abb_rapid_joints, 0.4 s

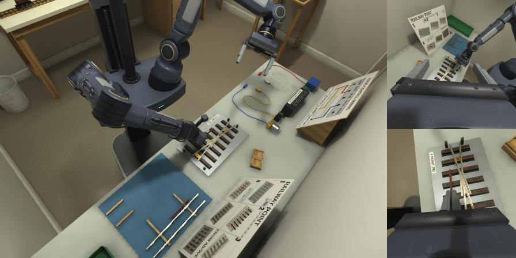R joints -12 69 23 96 -10 16 113, 395 176 71, -10 61 -79, 99 15 0, 2. L joints 24 3 -27 94 44 90 78, 378 378 406, 47 -71 -52, -74 -64 20, 110. Torso joints 577. Base. Camera 842 -231 1015, -44 34 -83, 52 85 7
T_ROB_R: MoveAbsJ [-11.8,69.0,23.0,95.9,-10.4,15.9,112.7], vmax, fine, tool0;
T_ROB_R: g_MoveTo 2.4;
T_ROB_L: MoveAbsJ [23.9,3.0,-26.7,94.4,43.7,89.6,77.6], vmax, fine, tool0;
T_ROB_L: g_MoveTo 110.0;
Set_torso [576.8];
Set_base [0.0,0.0,0.0];

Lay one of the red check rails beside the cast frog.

T_ROB_R: MoveAbsJ [-15.2,73.3,21.8,92.5,-9.6,13.7,113.2], vmax, fine, tool0;
T_ROB_R: g_MoveTo 0.3;
Set_base [-0.2,0.1,0.0];
